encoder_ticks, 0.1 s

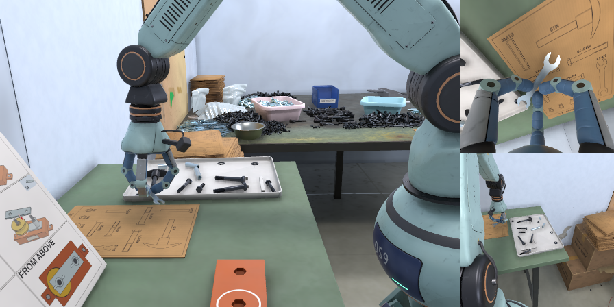R joints 21 28 99 10 41 -49, 473 -171 45, 7 3 -100, 93 36 7, 9, tips 0 -15 133, 9 6 131, -9 6 131. Torso joints 206. Base. Camera 416 561 351, -14 -94 -30, -99 16 -3
2283,2372,3170,2165,2513,1490,9,0,-15,133,9,6,131,-9,6,131,206,0,0,2048

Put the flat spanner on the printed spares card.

2233,2412,3095,2179,2547,1311,5,0,-13,131,8,5,130,-8,5,130,206,0,0,2048
